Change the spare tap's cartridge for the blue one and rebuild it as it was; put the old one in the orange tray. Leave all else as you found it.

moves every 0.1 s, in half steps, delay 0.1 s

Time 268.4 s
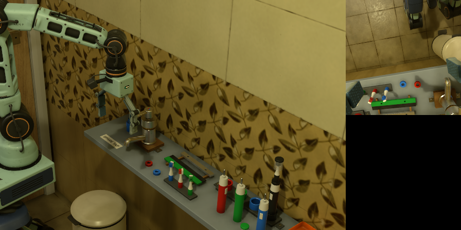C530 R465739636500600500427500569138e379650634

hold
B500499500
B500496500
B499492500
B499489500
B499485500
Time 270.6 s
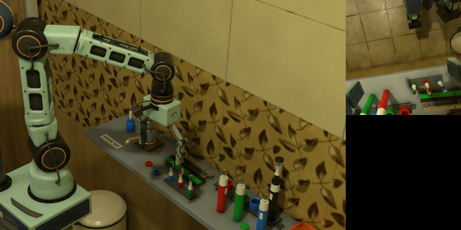C530 R502739595500600500427500568138e416650593

B497466500
B497468500
B497470500
B498473501
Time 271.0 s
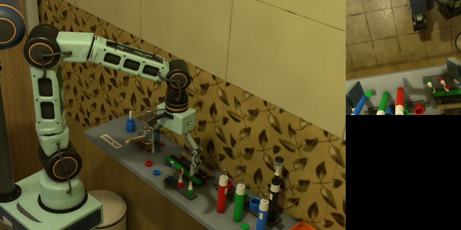C530 R512739584500600500427500568138e426650581

B498477501
B498480500
B499483500
B499486500
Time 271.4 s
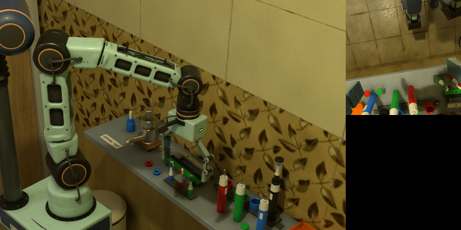C530 R519739577500600500427500568138e433650574

B499490500
B499493500
hold
hold
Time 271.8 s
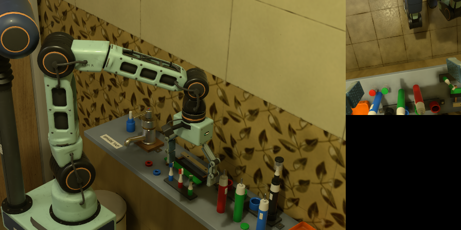C530 R522739573500600500427500568138e436650570

hold
R495500519500500500460
R488500542500500500460
R480498572500502500460
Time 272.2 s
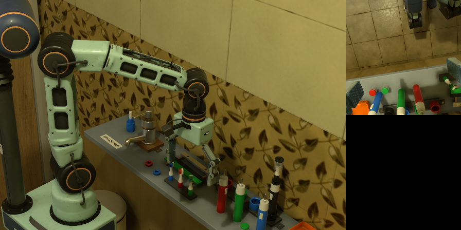C530 R522739574500600500427500568138e436650570

R477498592500502500460
R475498603500502500460
R473498603500502500460
R471498603502502500464
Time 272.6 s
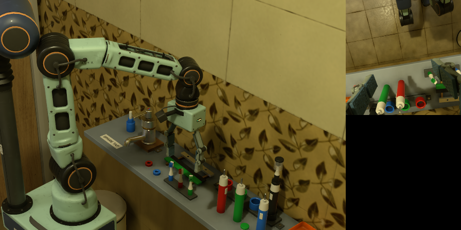C530 R517738593501600500428501569092e434650569

R473498603502502502500
R473498605502502502500
R475500605502504500500
R474500601
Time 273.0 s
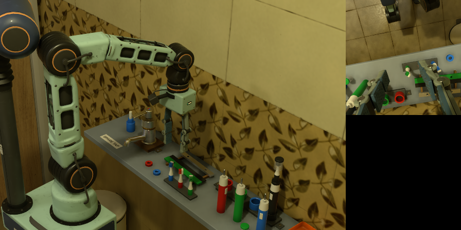C530 R510738618500600500429501571056e437650573

R475498603502502500500
R473498605502502502500
R473498603502504502500
R473498603
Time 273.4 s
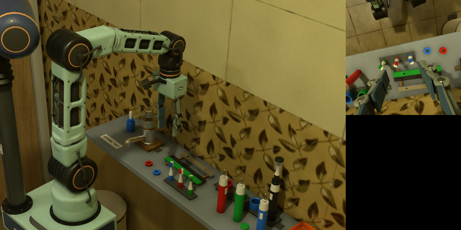C530 R505737638500600500430501572056e442650579

R473500603500502500500
R473500603500502500500
R475498603502504500500
R473498603
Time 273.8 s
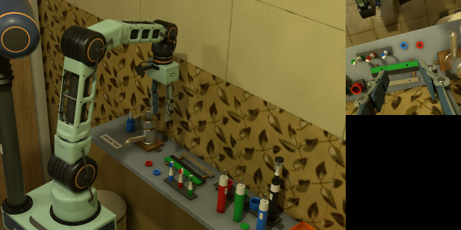C530 R499737660500600499432501573056e450652590

R473500603
R473504603502502502500
R474510601
R476524597
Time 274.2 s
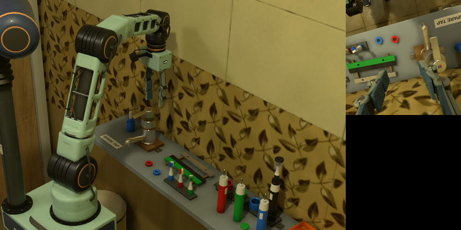C530 R493737683500600499434501575056e456657604

R479538588
R484546557
R492542527
R499526508
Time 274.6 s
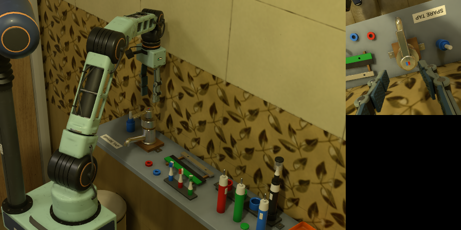C530 R488744701500600499434501575056e460664619

R502508500502502500500
hold
hold
R500500500
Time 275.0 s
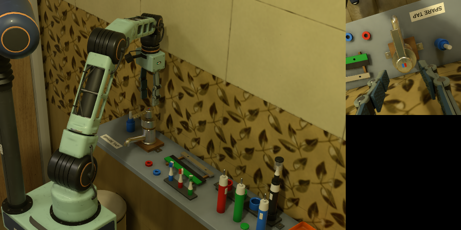C530 R488748702500600500435500576056e460665619

hold
R498508500500498500497
R496524503
R496542503
R498554502
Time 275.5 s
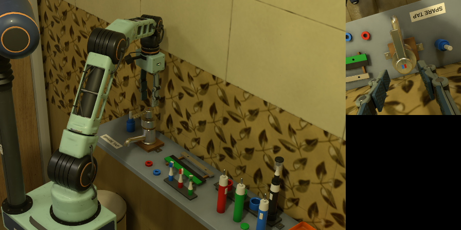C530 R488750702500600500434500575053e460665620

R500552500500498500500
R500538500
R500522498
R500508500
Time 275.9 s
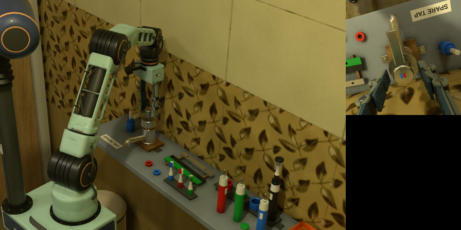C530 R488760702500600500433500574053e461666622

hold
R500500500500500500469
hold
hold
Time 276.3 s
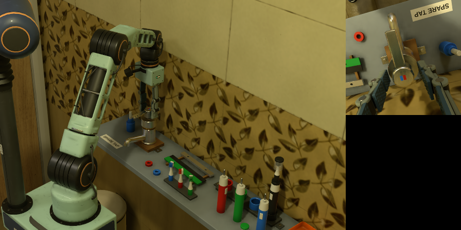C530 R488761702500600500433500574053e461667622

hold
hold
hold
hold
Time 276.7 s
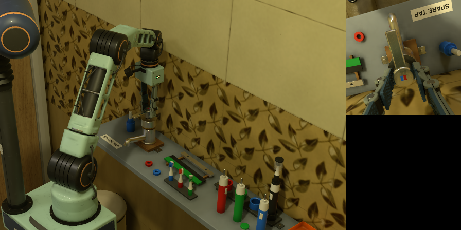C530 R488761702500600500433500574035e461667622

hold
R500490500
R500480500
R500466500
R497456505500502500500
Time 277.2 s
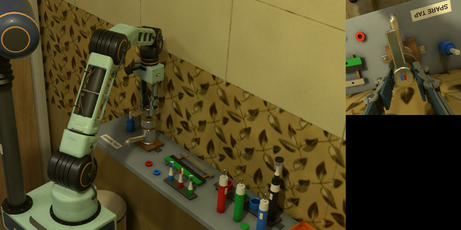C530 R487759702500600500433500574035e461666622

R481456521500508500500
R461468540500514500500
R442486559500522500500
R429500569500530500500
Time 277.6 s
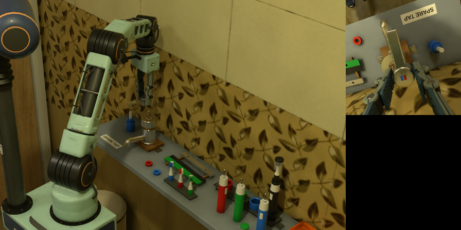C530 R482750708500600500439500579035e459667623

R428514571500534500500
R428524571500538500500
R433542566500540500500
R438558560500542500500
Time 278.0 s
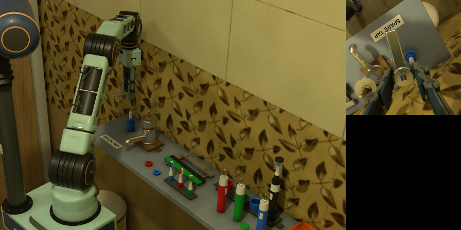C530 R466754723500600499462501593035e454675635

R449572550502540500500
R459582540502538500500
R472594528502534500500
R483600519502532500500
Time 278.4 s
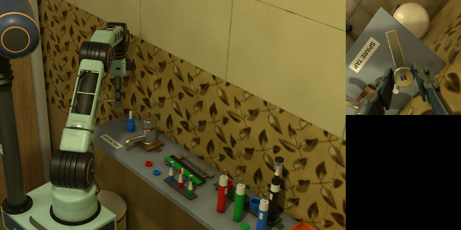C530 R455774734501600499494501600035e447688649

R491592509502522502500
R496582503502514502500
R500560498500508500500
R500536498
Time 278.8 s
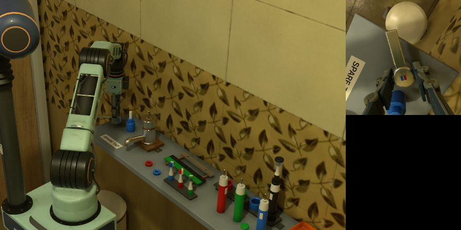C530 R454790735500600500506500600035e447693652

R500514500
hold
hold
R500504500500500500519
hold
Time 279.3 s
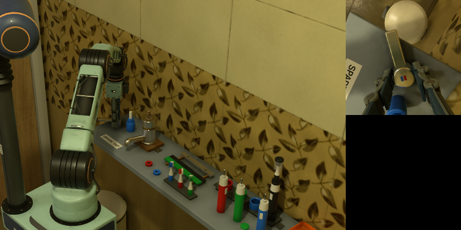C530 R454793735500600500507500600035e447694653

hold
hold
hold
hold
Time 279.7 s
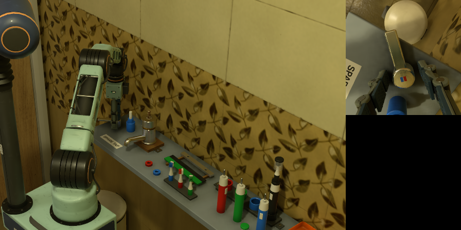C530 R454793735500600500507500600054e447694653

R500488500
R500470500
R500444500500496500500
R502422498500490500500
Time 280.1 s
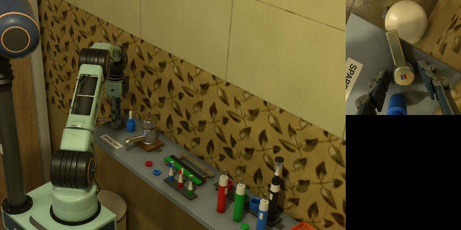C530 R454790735500600500507500600054e447693652

R507406495500482500522
R516402486500474500500
R528406474500468500500
R541414462500462500500
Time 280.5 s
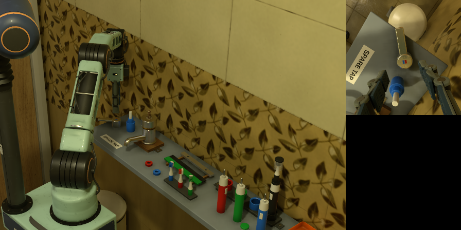C530 R455772734500600500494500600061e447686647

R550430452498460500500
R558446443498460500500
R565460434500460500500
R571474431500460500500
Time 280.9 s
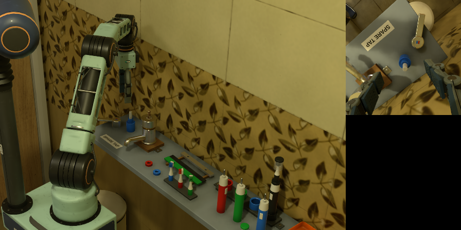C530 R466756724500600500466500594076e452676637

R571486431498462500500
R571496431498466500500
R560512439500474500500
R544530455500484500500
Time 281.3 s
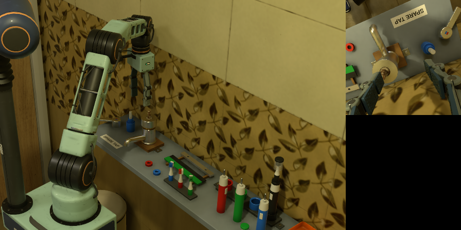C530 R481752709500600500441500581076e458667625

R525552476498492500500
R509568493498496498500
R502568498
R498550500
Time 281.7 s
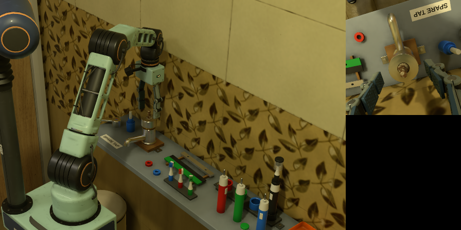C530 R488762702500600500434500575076e461667622

R500528500500500500469
R500512500
hold
hold
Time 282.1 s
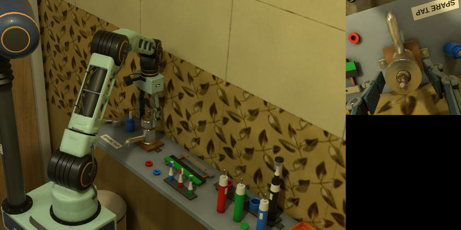C530 R488770702500600500434500575066e462668625

hold
hold
hold
hold
R500490500
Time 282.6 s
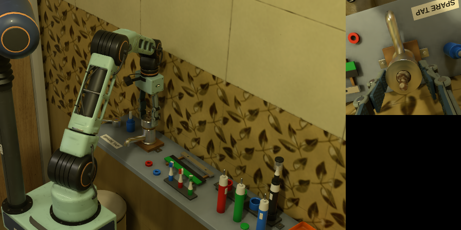C530 R488770702500600500434500575058e462668625

R500476500
R500458500
R500446500
R500436500
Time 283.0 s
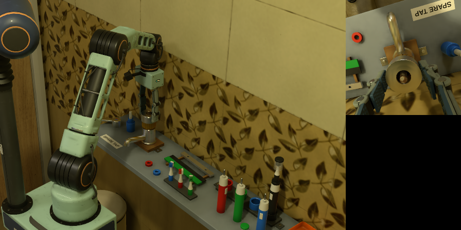C530 R488763702500600500434500575058e461667623

R496434503
R473446510500498500500
R444464516500494500500
R419488524500490500500
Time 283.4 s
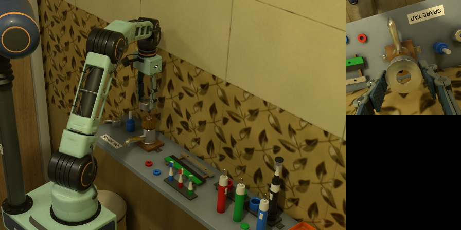C530 R484751703500600500433500574058e459665621

R405510528500488500500
R405536528500486500500
R411556525500484500500
R428576521500484502500e494518527
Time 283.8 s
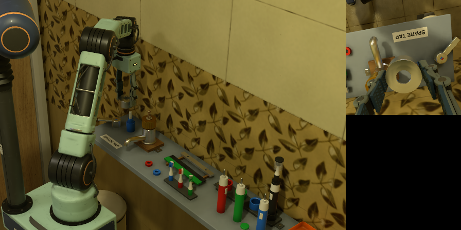C530 R464755709500600500426500567058e453665623

R446586516500486502500
R463600509500486502500
R475602506502488500500
R486600502502490500500
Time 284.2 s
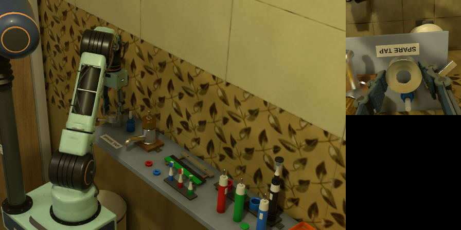C530 R453775712500600499419501559058e452670630

R494586501502494500500
R498562500
R500538500
R502516498
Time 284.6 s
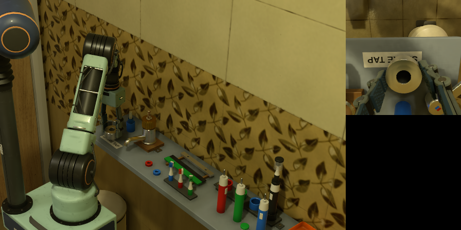C530 R452791713500600500417500556058e453676637

R500504500
hold
hold
R500502500500498500518
hold
